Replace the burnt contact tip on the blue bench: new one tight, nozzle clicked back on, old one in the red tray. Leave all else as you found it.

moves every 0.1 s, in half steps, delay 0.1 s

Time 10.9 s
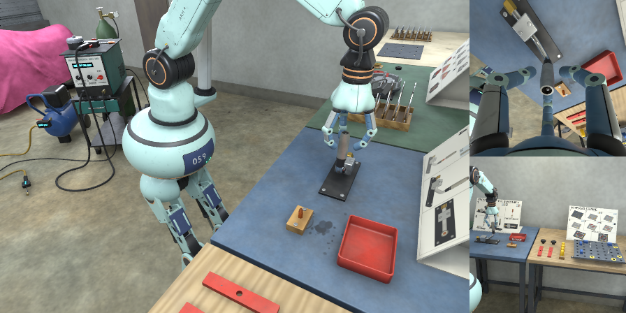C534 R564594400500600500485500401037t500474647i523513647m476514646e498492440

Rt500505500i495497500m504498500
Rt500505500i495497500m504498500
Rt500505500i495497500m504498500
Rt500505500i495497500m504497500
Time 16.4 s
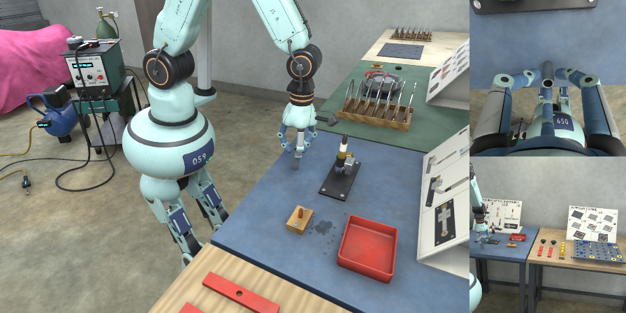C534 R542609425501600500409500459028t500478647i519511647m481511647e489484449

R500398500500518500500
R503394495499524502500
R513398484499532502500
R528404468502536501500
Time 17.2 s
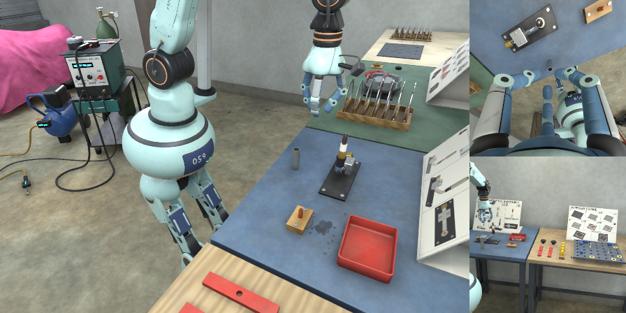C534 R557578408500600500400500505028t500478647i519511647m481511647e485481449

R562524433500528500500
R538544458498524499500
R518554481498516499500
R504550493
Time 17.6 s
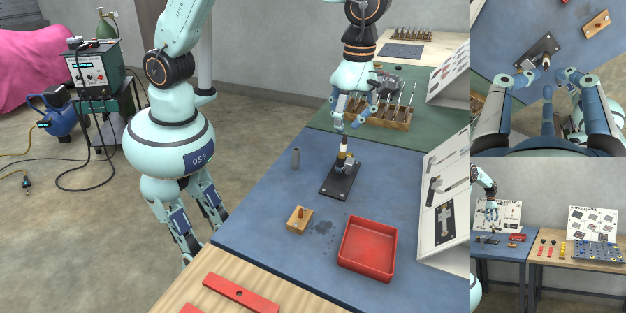C534 R564586401500600500402500519028t500478647i519511647m481511647e496490441

R501538498
R500522500
R500512500
hold
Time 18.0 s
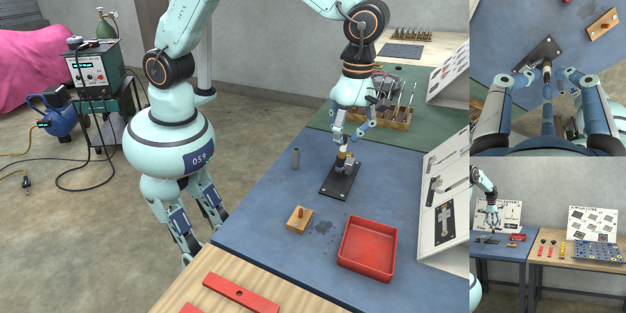C534 R564592400500600500402500520028t500478647i519511647m481511647e497491440

R500502500
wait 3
R503500499t500505500i496497500m504498500
R504502498
R504502498t500505500i495497500m505498500
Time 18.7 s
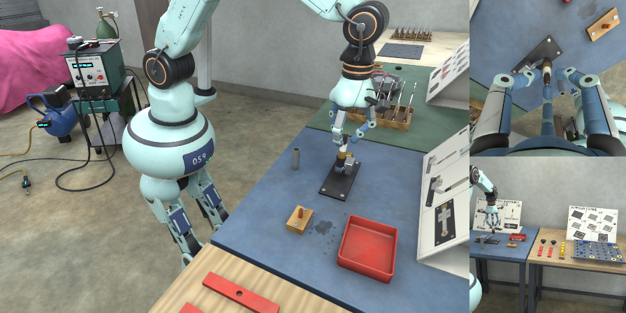C534 R565592400500600500402500519024t500480647i518510647m482510647e498491440

Rt500505500i495498500m505498500
Rt500505500i495498500m504497500
Rt500505500i495497500m504497500
Rt500505500i495497500m505497500
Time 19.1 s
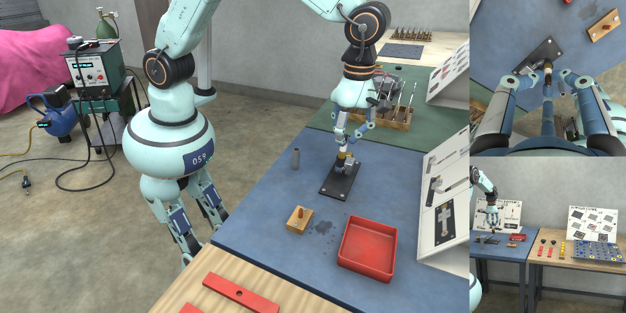C534 R565592400500600500402500519012t500486647i512507647m487507647e498492440

Rt500505500i495497500m505497500
Rt500501500i499499499m505497500
Rt500506497i491495495m508496496
Rt500511493i484491489m514492490
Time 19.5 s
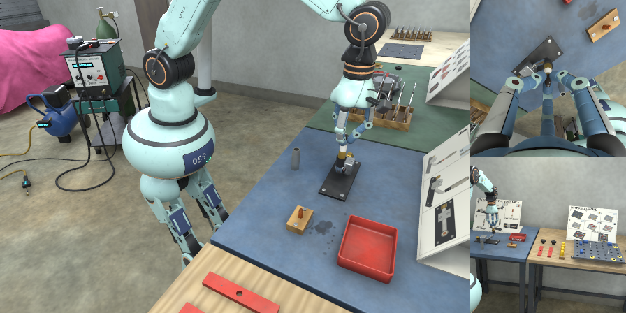C534 R565592400500600500402500519006t500489647i510506647m491505648e498492440

Rt500512493m514492489
hold
R500498500500496500500m513492491
R500498500500478500500
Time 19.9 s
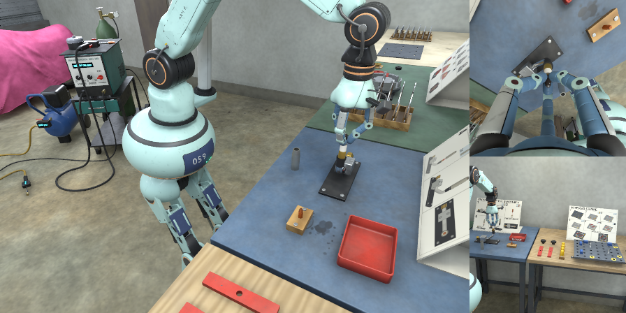C534 R565592400500600500401500516005t500490646i509505647m491505646e498492440

R500498500500456500500
R500498500500448500500t500511494i484490490m515492491
R500498500500450500500t500513493i483489489m517491489
R499498502500452500500t500510494i487490491m515494491
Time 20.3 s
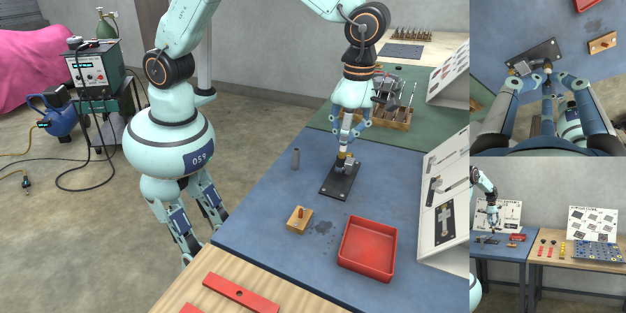C534 R565592400500600500402500480004t500490646i507507646m490503646e498492440

R501498503500456500500
R501498503500464500500t500511494i488487491m517495490
R499498502502470501500t500513493i487485489m520495488
R499498502502474501500t500514492i486483488m522494487
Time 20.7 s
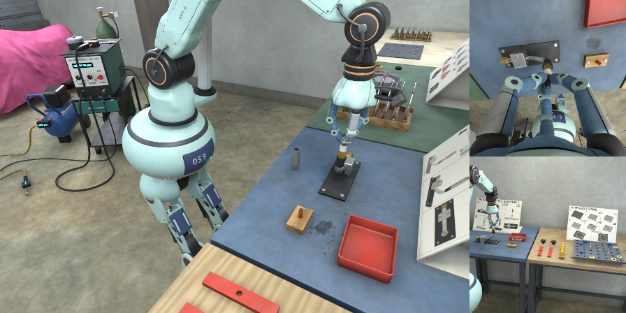C534 R565592400500600500410500457005t500490646i506508646m489502646e498492440

R499498502500480500500t500515491i485482487m523495486
Ri486482487
R499498502500496500500t500515492
hold
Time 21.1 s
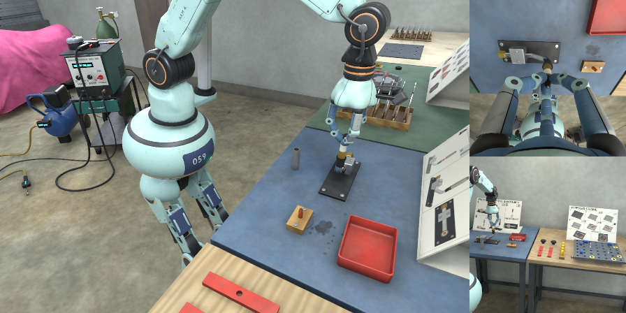C534 R565592400500600500414500448004t500490646i506508646m489502646e498492440

Ri487481487m524496486
hold
hold
hold
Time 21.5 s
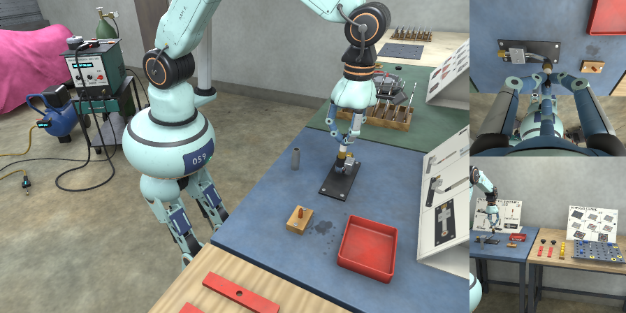C534 R565592400500600500414500449004t500490646i509505646m492505646e498492440

R502498501500498500500t499513493i487484489m520496489
Rt499510494i488488491m515496492
Rt499512493i485488489m515493490
R501498498t499513493i482487488m517491489
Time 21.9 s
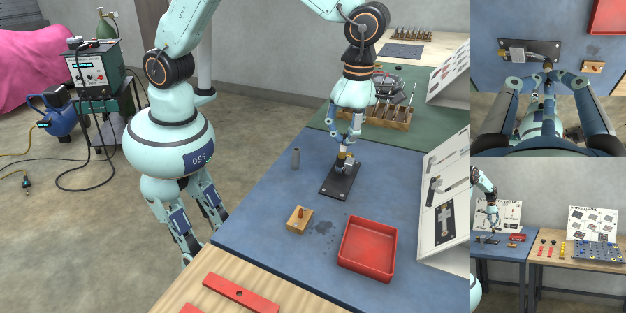C534 R565592400500600500415500448004t500490646i511503647m493507646e498492440

R501498498500498500500t499514492i482487487m517491488
R501498498500488500500t500513493i483488489m516492490
R501498498500476500500t500512494i484489490m514493491
R501498498500462500500t500511495i485490491m513493492
R503498499501448498500t500510495i486490491m512493492
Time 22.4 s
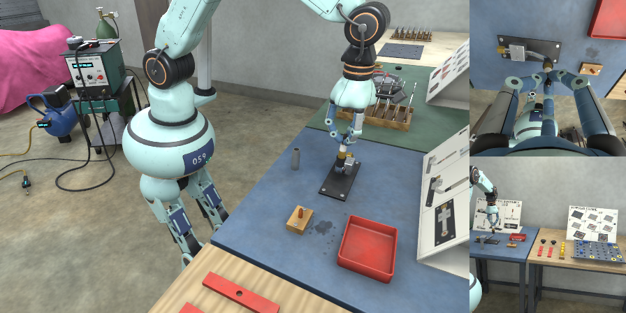C534 R565592400500600500422500437004t500490646i511504647m493506646e498492440

R503498499501432498500i486491492
R501498498500418500500
R503498499500400500500i487491492m512493493
R503498499500388500500t500509495m512494493
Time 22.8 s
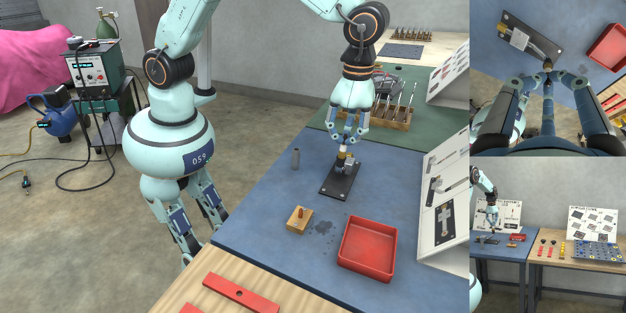C534 R565592400500600500466500406005t500490646i510505647m492506646e498491440

R503500499502384501500
R502500501502382501500
R502498501500382500500
R502498501500382500500
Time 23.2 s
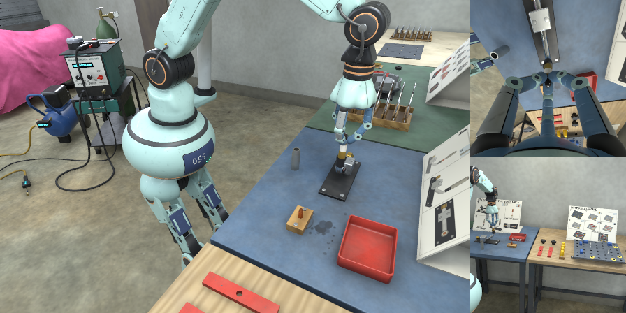C534 R565592400500600500559500419005t500490646i509505647m491505646e498491440

R502500501502384501500
R502500501502382501500
R502498501500382500500
R502498501500382500500
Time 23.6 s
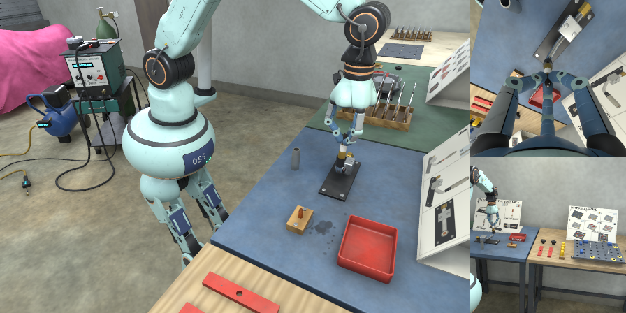C534 R565592400500600500598500482005t500490646i509505647m491505646e498491440

R502500501500382500500
R502500501502384501500
R499498502502382501500i488492493m512495493
R499498502500380500500
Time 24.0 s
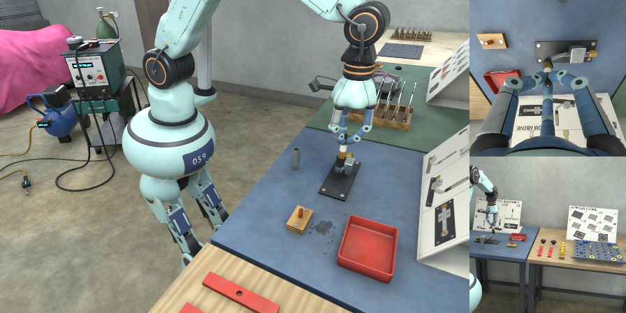C534 R565592400500600500577500564005t500489646i510504647m491505646e498492440

R499500502500384500500
R500498500500384500500
R500498500500382500500
R500500500500386500500m511494493
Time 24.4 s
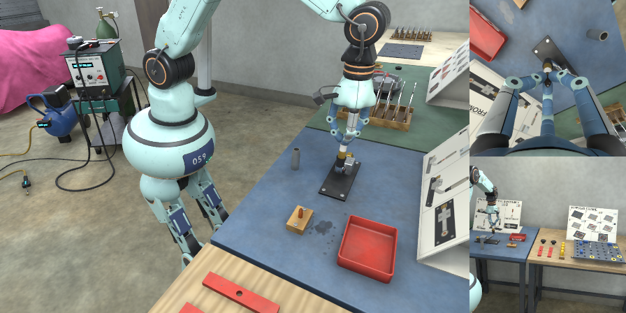C534 R565592400500600500489500599005t500489646i510505647m491505646e498492440

R500500500499382502500i488492492
R500498500500390500500
R500498500500430500500
hold
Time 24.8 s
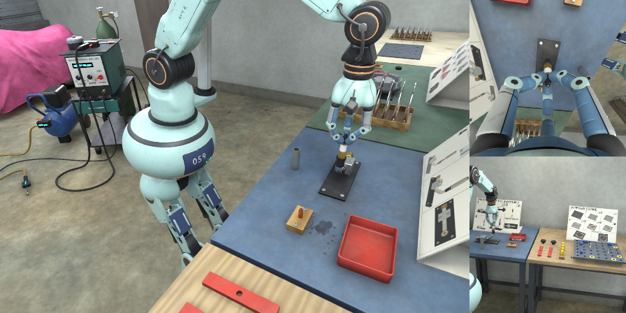C534 R565592400500600500426500567005t500490646i509505647m491505646e498491440

R500498500500496500500t500508496i490493494m510495495
Rt500507497i492494495m508496496
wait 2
Rm508496495
R500500500500502500500t500504498i496497498m504498498
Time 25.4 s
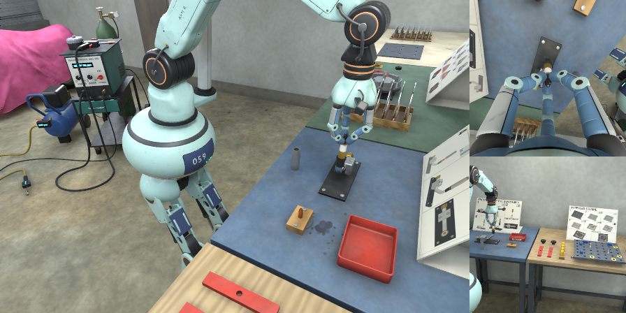C534 R565592400500600500425500566005t500489647i510505647m491505647e498491440

R500500500500504500500t500499500i499500500m500499500
R500500500500510500500t500498500i502501500m498501500
R500500500500516500500t500496500i504502500m496502500
R500500500500542500500t500494499i505503499m495503499
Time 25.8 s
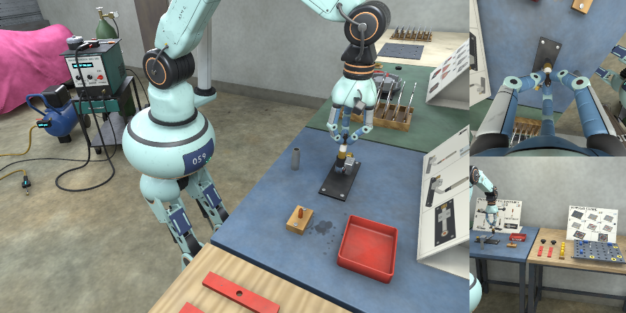C534 R565592400500600500432500573011t500486647i512506647m488506647e498491440

R500500500500582500500t500496500m496503500
R500500500500610500500i502502500
R500500500498620499500
R500500500498622499500
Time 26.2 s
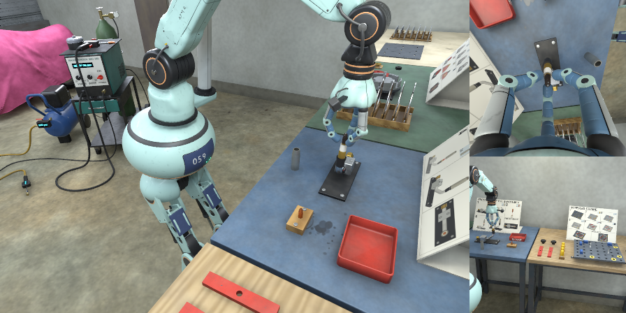C534 R565592400500600500494500600018t500483647i515509647m485509647e498491440

R500500500500622500500
R500500500500618500500
R500500500500620500500
R500500500500618500500
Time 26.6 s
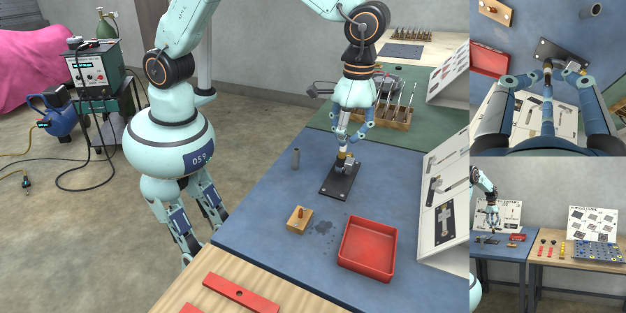C534 R565592400500600500574500567019t500483647i515509647m485509647e498491440

R500500500500620500500
R500500500498618499500
R500500500498620499500
R500500500500620500500
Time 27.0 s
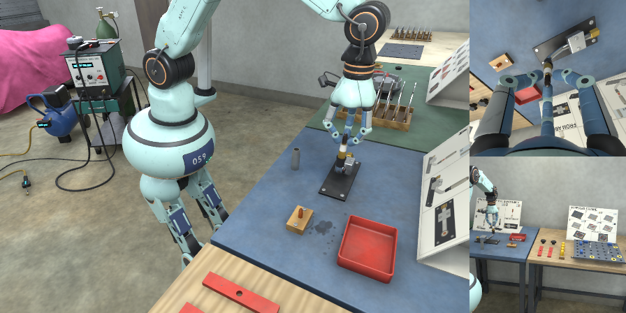C534 R565592400500600500599500483019t500483647i515509647m485509647e497491440

R500500500500620500500
R500500500498618499500
R500500500498620499500
R500500500501618498500
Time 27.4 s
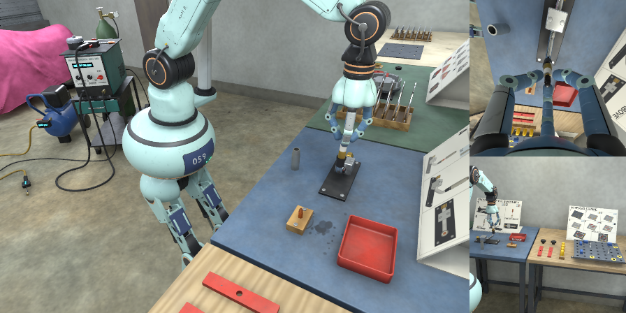C534 R565592400500600500548500412019t500483647i515509647m485509647e498491440

R500500500501620498500
R500500500498618499500
R500500500497618501500
R500500500500620500500
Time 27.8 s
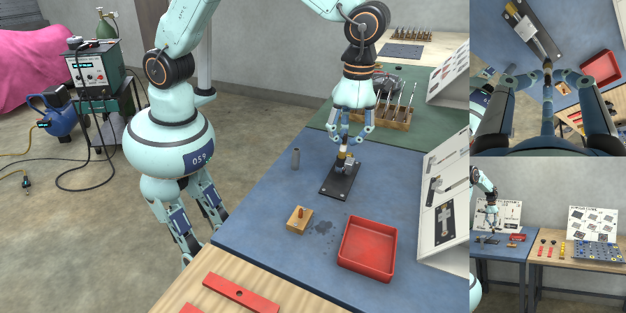C534 R565592400500600500451500413019t500483647i515509647m485509647e498491440

R500500500500618500500
R500500500498604499500
R500500500498580499500
R500500500500548500500
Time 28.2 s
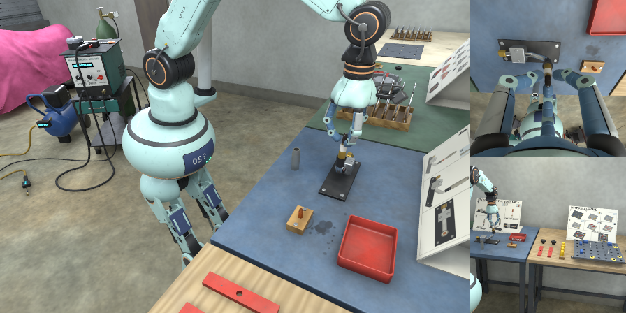C534 R565592400500600500407500463019t500483647i515509647m485509647e498491440

R500500500
R500500500500504500500
hold
hold
R500500500500496500500t500505500i495497500m504497500
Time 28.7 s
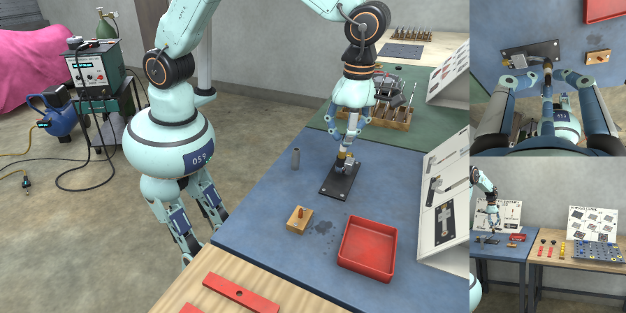C534 R565592400500600500405500468019t500483647i515509647m485509647e498492440

R500498500500494500500
R500498500500490500500t500506500i495497500m505497500
R500500500500480500500t500505500i495497500m505498500
R500500500500444500500t500505500i495497500m505498500
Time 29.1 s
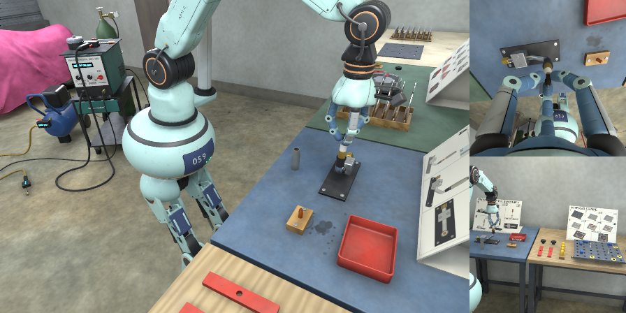C534 R565591400500600500408500462008t500488647i511506647m489506647e498491440

R500500500500408500500t500502499i498498499m502499499
R500502500502390501500t500506496i493495495m507496495
R500502500502384501500t500510494i488492491m512493492
R500500500500386500500t500511494i486491490m515492491
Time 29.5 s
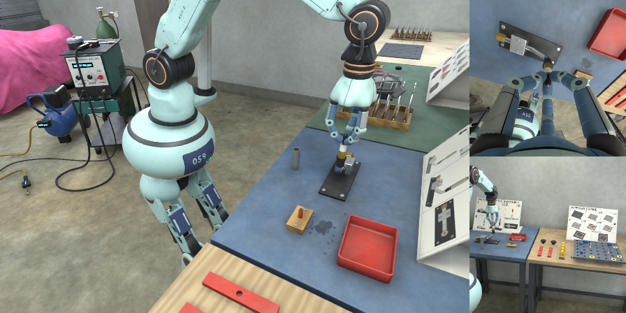C534 R565592400500600500462500407005t500490647i509506647m490505647e498492440

R500500500500386500500
R500498500502384501500i487492492
R500498500502384501500m514493492
R500500500500384500500
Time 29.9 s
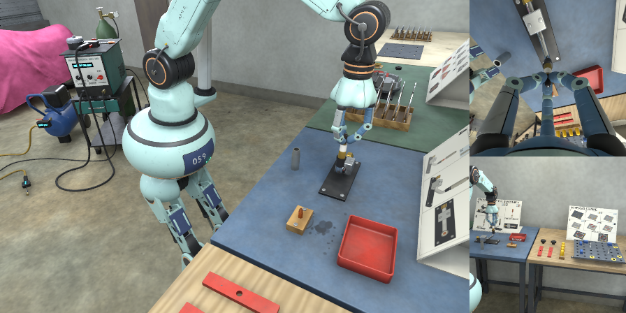C534 R565592400500600500536500407004t500490646i509505646m490505646e498491440

R500498500500386500500
R502498501502388501500
R502500501502386501500
R500498500500384500500
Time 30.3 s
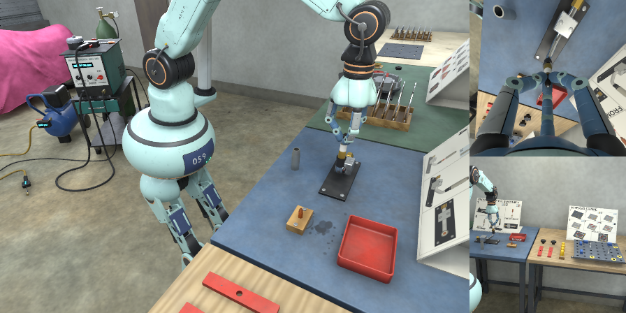C534 R565592400500600500594500465004t500490647i509505646m490504646e498491440

R500498500500384500500
R502500501500388500500
R502500501502386501500
R502498501502386501500
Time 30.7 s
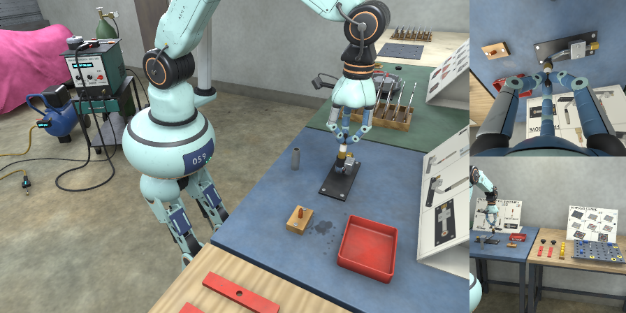C534 R565591400500600500587500549004t500490647i509505646m491504646e498491440

R502498501500386500500
R502498501500384500500
R502500501500384500500
R502500501500386500500
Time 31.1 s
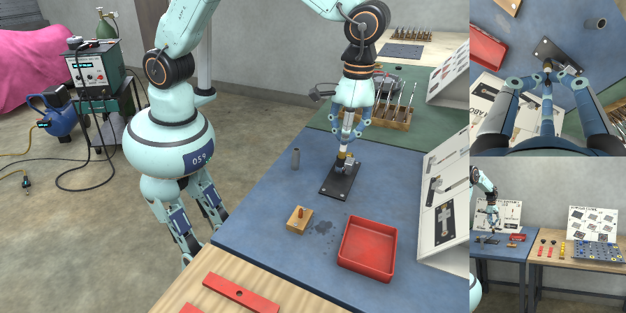C534 R565591400500600500520500598004t500490647i509505647m491504646e498491440

R502498501500384500500
R502498501500386500500
R502500501500392500500
R500500500500432500500
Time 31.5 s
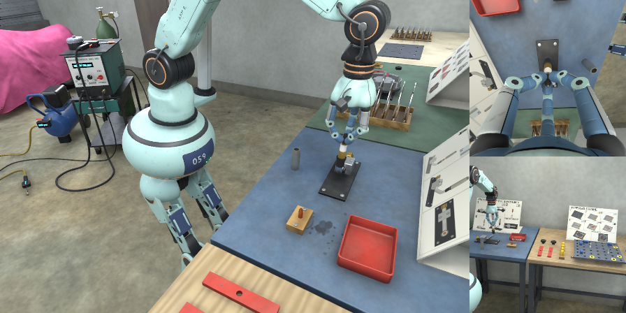C534 R565591400500600500439500579004t500490647i509505647m491505646e497491440

hold
Rt500511494i487491492
R502498501500500500500
Rt500508496i490493494m510495494
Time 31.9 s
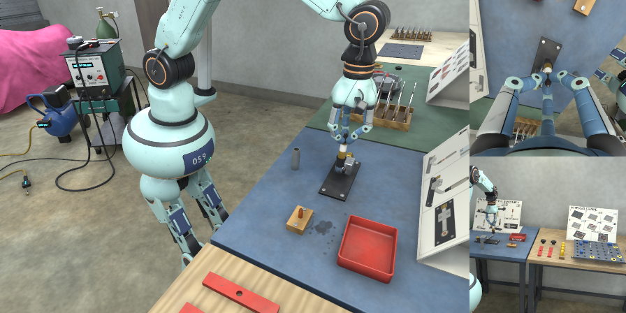C534 R565591400500600500425500566004t500490646i509505647m491505646e497491440

R500500500500502500500t500503499i496498498m503498498
R499500502500508500500t500499500i501501500m499500500
R499500502500514500500t500497500i503502500m497501500
R500500500500524500500t500495500i504503500m496502500
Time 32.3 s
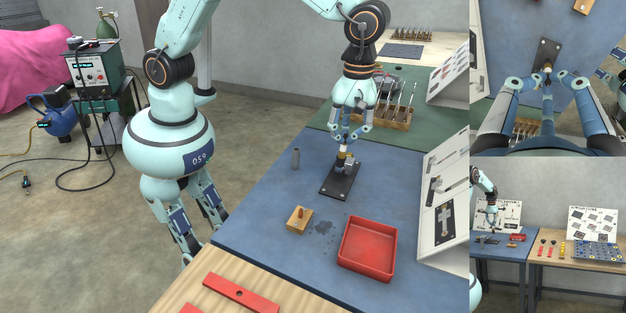C534 R565591400500600500427500569007t500488647i511506647m490505647e497491440

R500500500500560500500t500494500i504503500m495503500
R500500500500600500500t500496500i503502500m497502500
R500500500500616500500
R500500500500620500500
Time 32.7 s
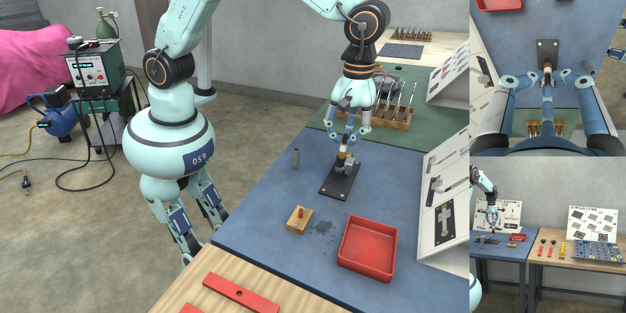C534 R565591400500600500483500598018t500483647i515509647m486508646e497491440

R500500500500622500500m500501500
R500500500500620500500
R500500500498618499500
R500500500498618499500
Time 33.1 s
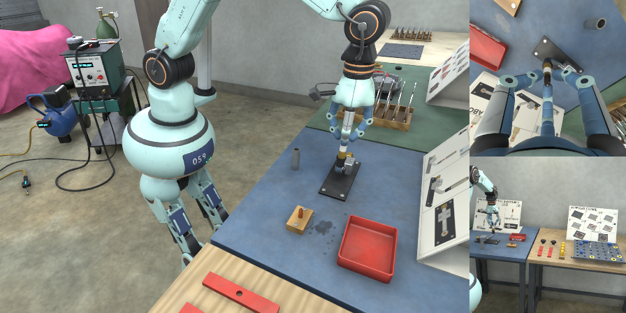C534 R565591400500600500558500582018t500483647i515509647m486509647e497491440

R500500500500622500500
R500500500500622500500
R500500500500620500500
R500500500500620500500
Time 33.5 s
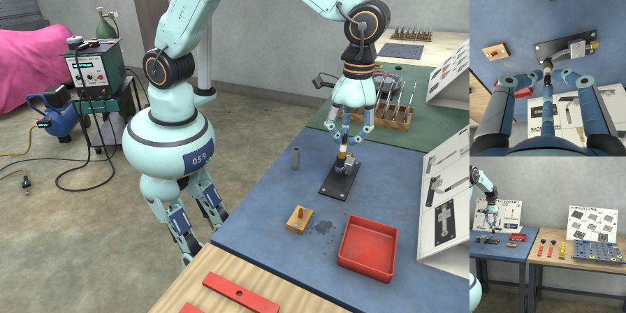C534 R565591400500600500600500505018t500483647i515509647m486509647e497491440

R500500500500620500500
R500500500498618499500
R500500500498618499500
R500500500500618500500
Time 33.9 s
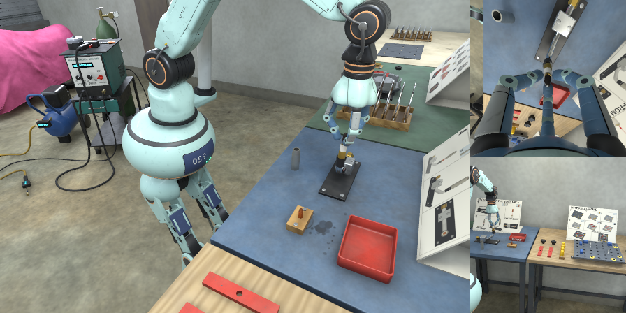C534 R565591400500600500566500425018t500483647i515509647m486509647e497491440

R500500500500618500500
R500500500498620499500
R500500500498620499500
R500500500498620499500
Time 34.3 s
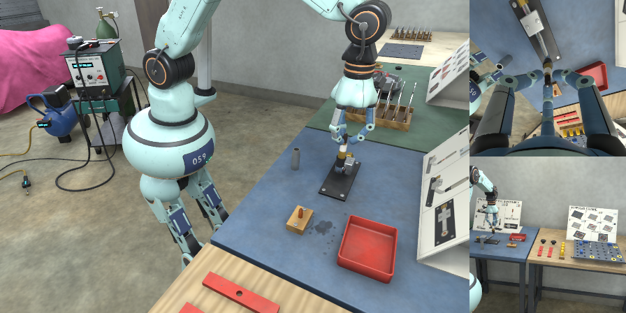C534 R565591400500600500483500401018t500483647i515509647m486509647e498491440

R500500500498618499500
R500500500498618499500
R500500500500594500500
R500500500500562500500
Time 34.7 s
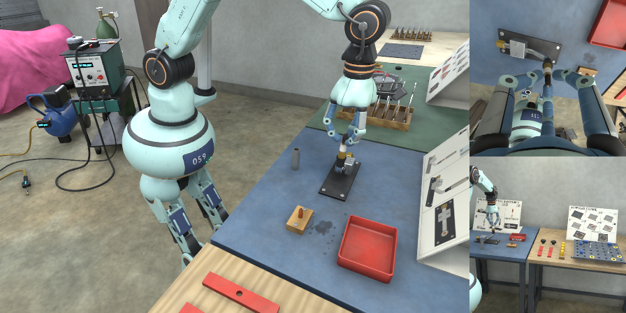C534 R565591400500600500414500448018t500483647i515509647m486509647e498492440

R500500500500534500500
hold
hold
R500500500500496500500t500505500i495497500m504497500
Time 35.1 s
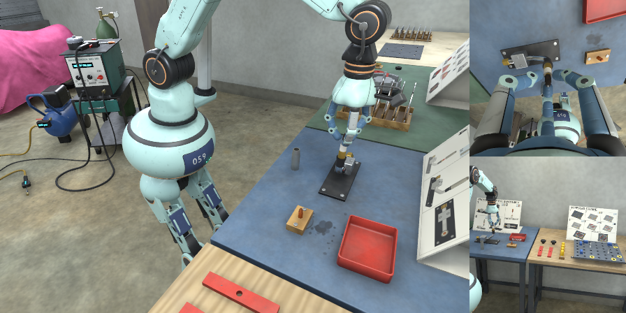C534 R565591400500600500405500468018t500483647i515509647m486509647e498492440

R500500500500492500500
R499500502500490500500t500506500i495497500m504497500
R499500502500482500500t500506500i495497500m505497500
R500500500500444500500t500505500i499499499
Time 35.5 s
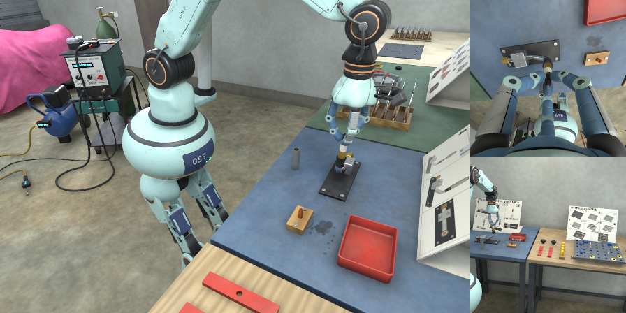C534 R565591400500600500407500462008t500488647i511506647m489506647e498491440

R500500500500406500500t500500499
R500502500500390500500t500505497i493495496m506497496
R500502500502386501500t500509495i487492493m511494493
R500500500502384501500t500512494i484490491m514492491
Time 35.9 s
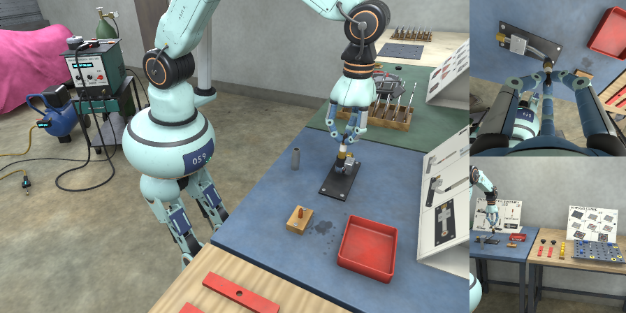C534 R565591400500600499452500412006t500489647i510506647m491505647e497491440

R502500501502384501500
R502500501500384500500
R500500500500386500500
R502498501502384501500m514493491
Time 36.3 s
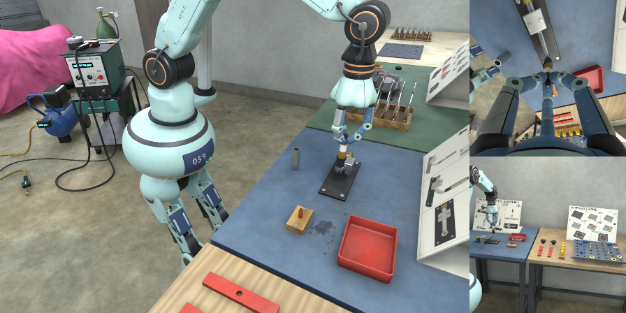C534 R565591400500600499535499406004t500490647i509506647m491505647e497491440

R502498501502384501500
R502500501502386501500
R502500501502386501500
R502500501502384501500
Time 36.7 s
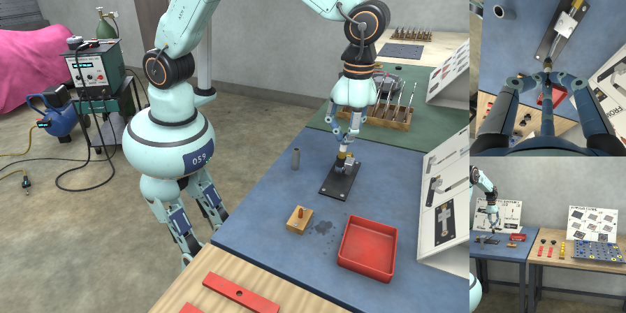C534 R565591400500600500597500477004t500490647i508506647m491505646e498491440

R502500501500386500500
R502498501500384500500
R501498503500386500500
R501500503502386501500
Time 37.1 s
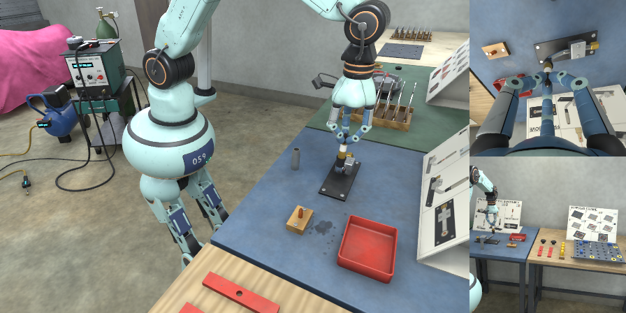C534 R565591400500600500587500549004t500490647i509505647m491504646e497491440

R501500503502384501500
R502498501500386500500i487491492m515494491
R499498502500386500500
R499500502500384500500
